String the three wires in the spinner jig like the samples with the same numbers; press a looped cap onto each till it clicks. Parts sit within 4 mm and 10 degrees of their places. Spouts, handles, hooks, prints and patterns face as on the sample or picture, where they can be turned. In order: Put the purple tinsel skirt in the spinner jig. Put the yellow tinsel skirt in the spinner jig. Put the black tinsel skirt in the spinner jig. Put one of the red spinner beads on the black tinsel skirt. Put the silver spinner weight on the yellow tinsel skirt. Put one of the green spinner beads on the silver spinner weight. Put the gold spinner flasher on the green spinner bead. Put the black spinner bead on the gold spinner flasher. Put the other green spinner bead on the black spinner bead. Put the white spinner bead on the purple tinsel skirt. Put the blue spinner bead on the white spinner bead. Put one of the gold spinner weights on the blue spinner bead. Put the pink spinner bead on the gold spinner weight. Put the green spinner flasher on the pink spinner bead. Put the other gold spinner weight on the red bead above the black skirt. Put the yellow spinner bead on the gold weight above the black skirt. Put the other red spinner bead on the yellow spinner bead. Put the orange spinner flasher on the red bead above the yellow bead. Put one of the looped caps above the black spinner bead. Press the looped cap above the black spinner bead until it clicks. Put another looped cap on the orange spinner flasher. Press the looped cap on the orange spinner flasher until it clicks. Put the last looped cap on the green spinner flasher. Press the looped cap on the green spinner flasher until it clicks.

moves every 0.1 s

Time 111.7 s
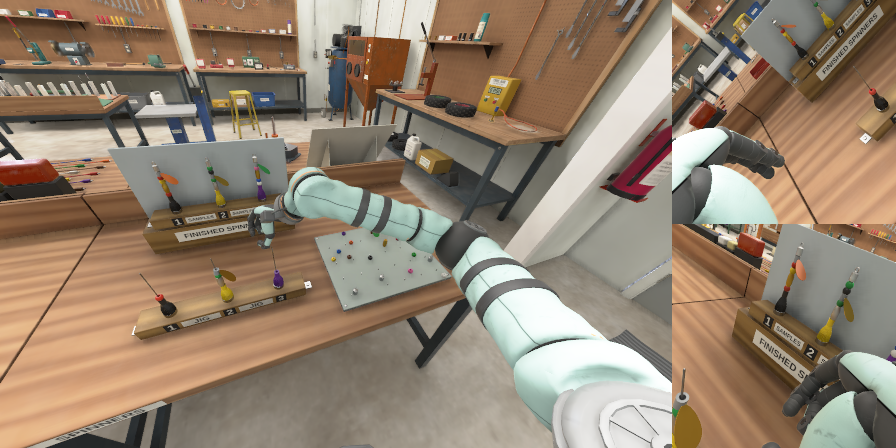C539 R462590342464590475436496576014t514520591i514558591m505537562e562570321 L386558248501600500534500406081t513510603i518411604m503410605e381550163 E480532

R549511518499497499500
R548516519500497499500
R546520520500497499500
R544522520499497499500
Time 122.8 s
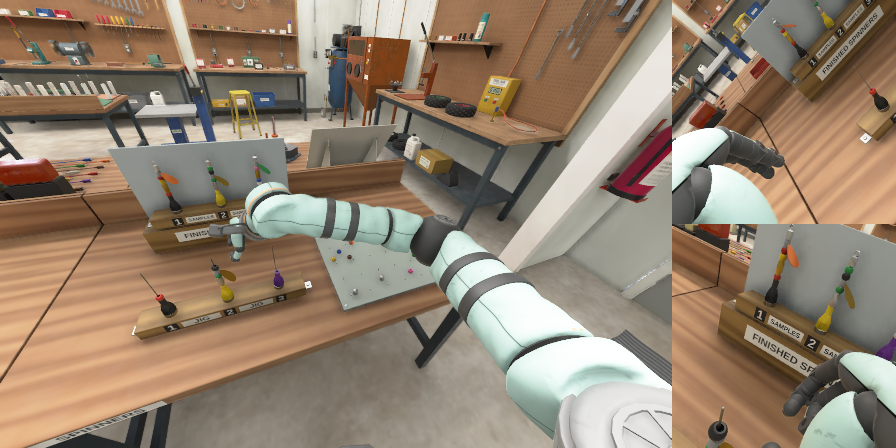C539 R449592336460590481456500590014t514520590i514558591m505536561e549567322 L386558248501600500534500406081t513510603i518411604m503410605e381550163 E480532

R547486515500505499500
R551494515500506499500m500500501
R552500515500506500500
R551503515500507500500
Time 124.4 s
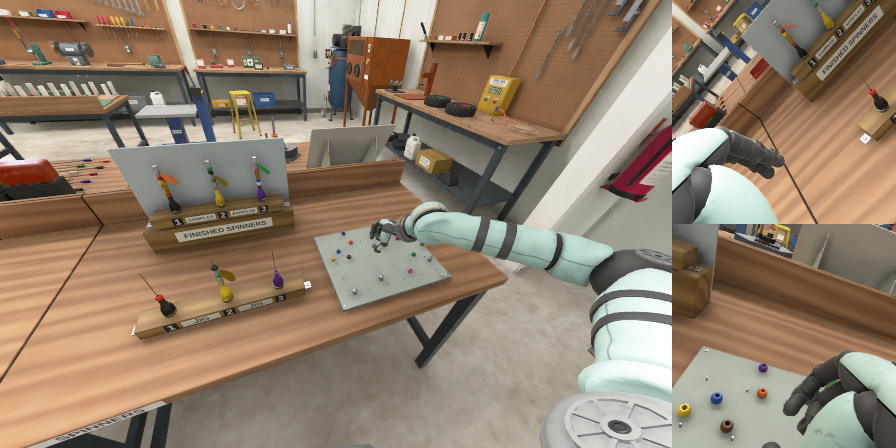C539 R534611364457590498495500600014t514521590i514558591m505536562e612561298 L386558248501600500534500406081t513510603i518411604m503410605e380550163 E480532

R547517514501507499500e513490486
R547517514500507499500
R547517514500507500500
R546517514500507500500
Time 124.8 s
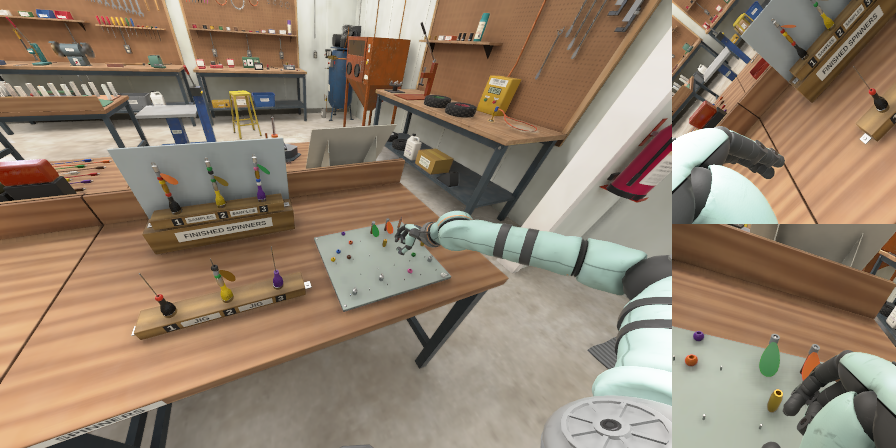C539 R555620371457590502506500600014t514521590i514558591m505536562e617558292 L386558248500600500534500406081t513510603i518411604m503410605e380550163 E480532

R546517514500507499500
R544517514500507499500
R537517512500506500500
R530516509500505500500
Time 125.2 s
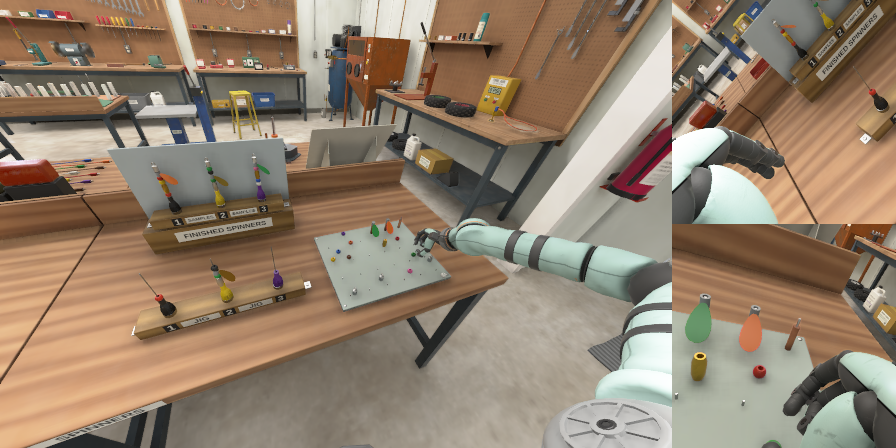C539 R572628377457590506515501599014t514521590i514558591m505536562e618559290 L386558248500600500534500406081t513510603i518411604m503410605e380550163 E480532

R521511506501503499500
R513506503501502499500
R506502501
hold
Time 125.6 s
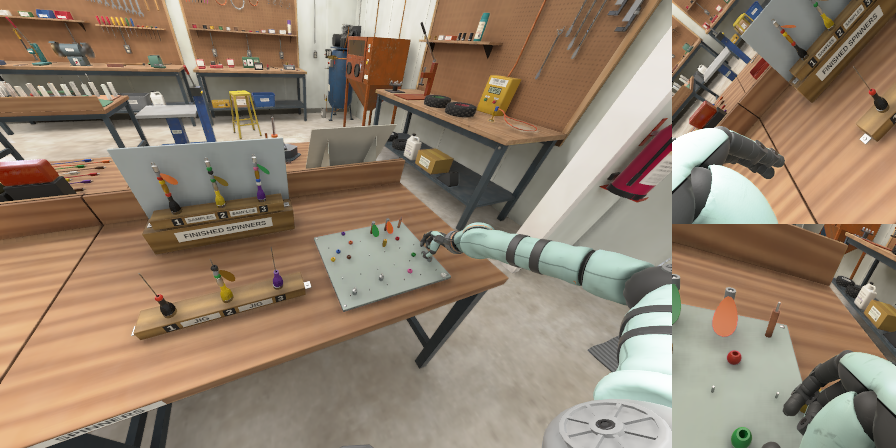C539 R577631379458591507518500598014t514521590i514558591m505536562e618561290 L386558248500600500534500406081t513510603i518411604m503410605e380550163 E480532

hold
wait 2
R499498499
R498498498
hold
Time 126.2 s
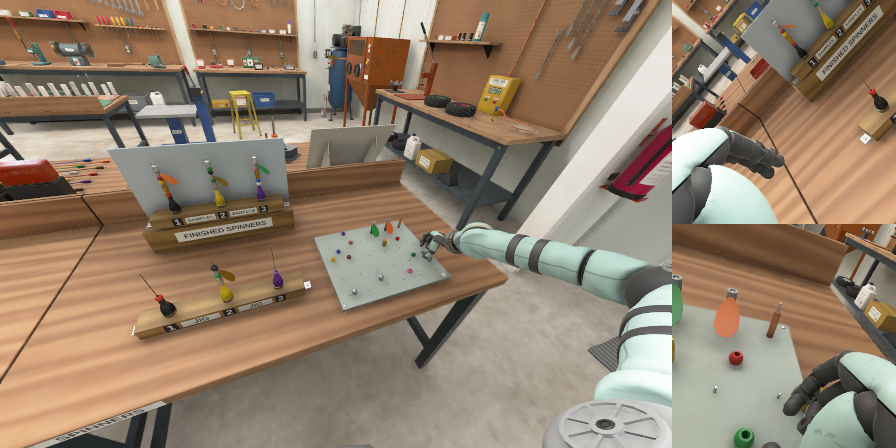C539 R577631378459591507518500598014t514521590i514558591m505536562e618561290 L386558248500600500534500406081t513510603i518411604m503410605e380550163 E480532

R500499499
hold
hold
R495500500
R491503501
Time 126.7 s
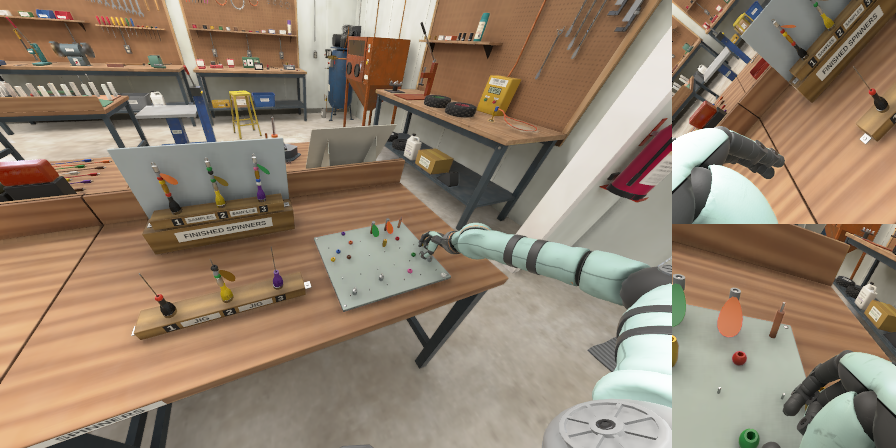C539 R575632379458591507517500598014t514521590i514558591m505536562e618562290 L386558248500600500534500406081t513510603i518411604m503410605e380550163 E480532

R489509501
R490513501
R494512500
R498508499
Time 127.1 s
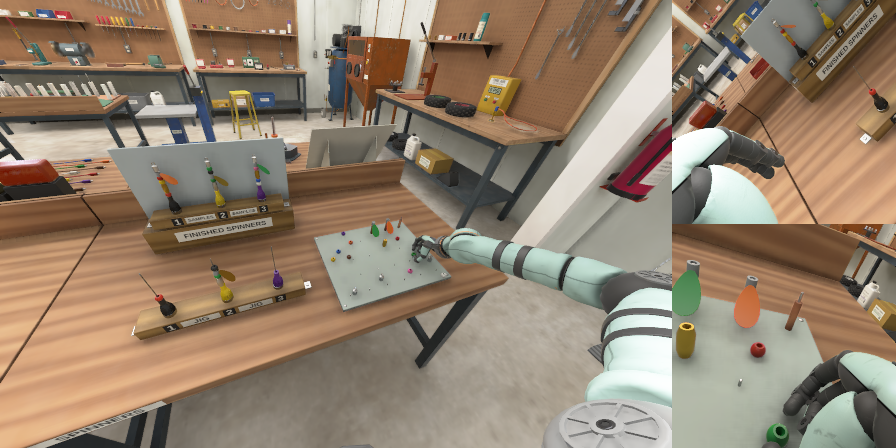C539 R572637379458591507517500598014t514521590i514558591m505536562e616567292 L386558248500600500534500406081t513510603i518411604m503410605e380550163 E480532

R500504499
hold
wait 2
Rt500503500i500498500
Rt500505500i500496500
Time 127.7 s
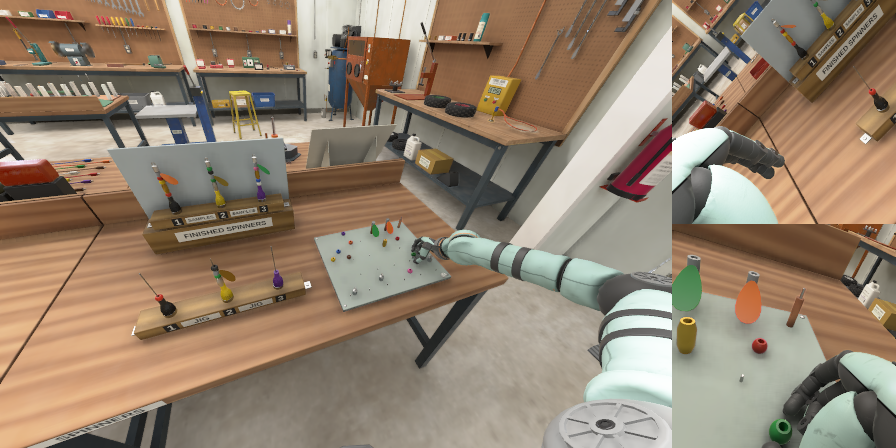C539 R572638379459591507517500598013t514521590i514558591m505536562e615568292 L386558248500600500534500406081t513510603i518411604m503410605e380550163 E480532

Ri500496500
Ri500496500
Ri501496500
Rt500501500i501496500
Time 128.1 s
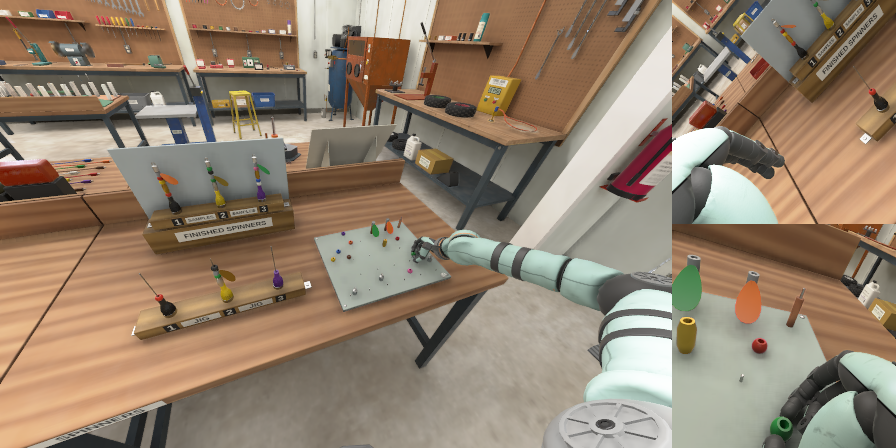C539 R572638379459591507518500598007t515525590i515553591m505536562e615568292 L386558248500600500534500406081t513510603i518411604m503410605e380550163 E480532

Rt500502500i500496500
Rt500503500i500496500
Rt500499500i500499500
Rt500501499i500498499m500500498
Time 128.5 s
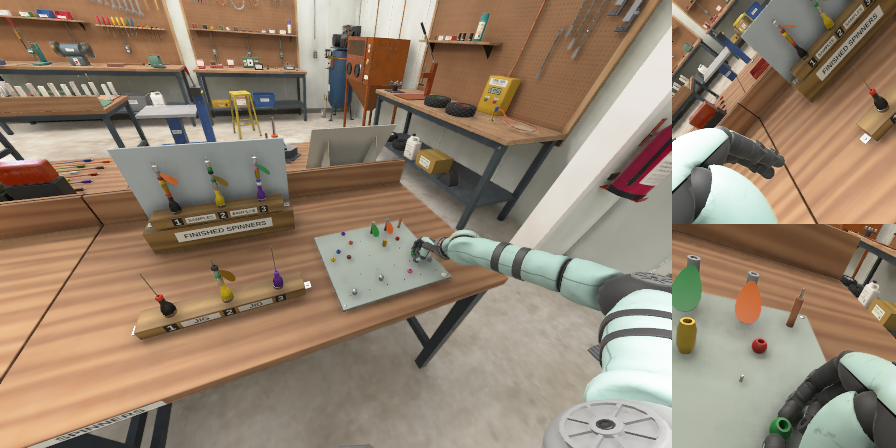C539 R572638379459591507518500598005t515526590i515550592m505536562e615568292 L386558248500600500534500406081t513510603i518411604m503410605e380550163 E480532

Rm500500497
Rt500502499
Ri500498499m500500498
Rm500500498
hold
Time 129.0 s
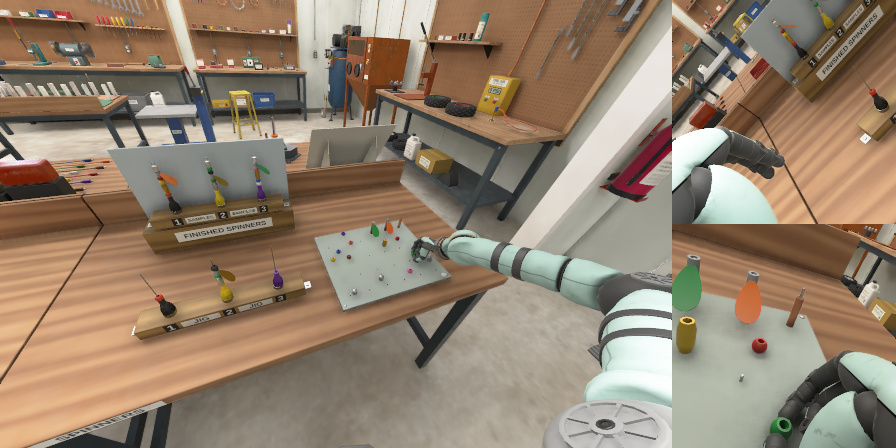C539 R572638379459591507518500598004t515526590i515550591m505537558e615568292 L386558248500600500534500406081t513510603i518411604m503410605e380550163 E480532

R500497499
R500492499
R500484499
R499473499
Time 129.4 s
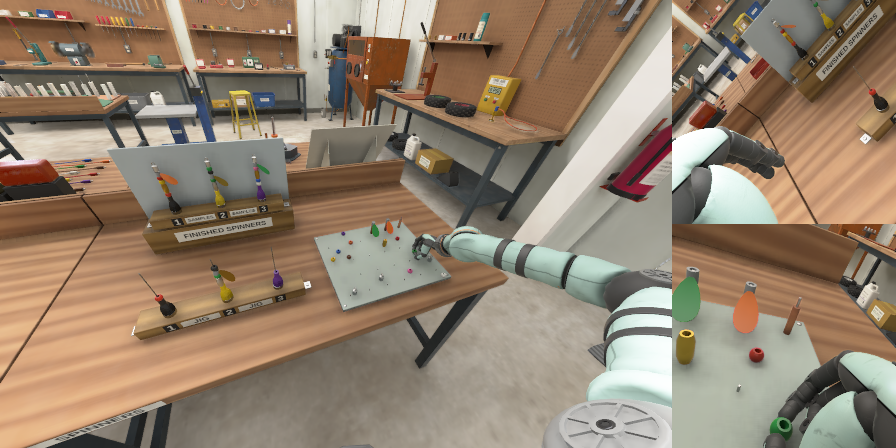C539 R572633379459591508518500598004t515526590i515550591m505537558e616566292 L386558248500600500534500406081t513510603i518411604m503410605e380550163 E480532

R496465497
R482465492500497500500
R467468488500495500500
R458473485500494500500
